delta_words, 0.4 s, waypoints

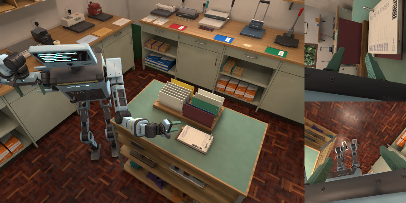R -672 732 839, 0 100 0, -99 0 -15, 110. L 163 1014 833, 84 31 43, -27 95 -16, 50. Base. Camera 1166, 0 69 72, 100 0 0

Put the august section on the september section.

R right 0 L right 70 up 91 away 114 tipnear 23 ccw 6 tipleft 11 close 36
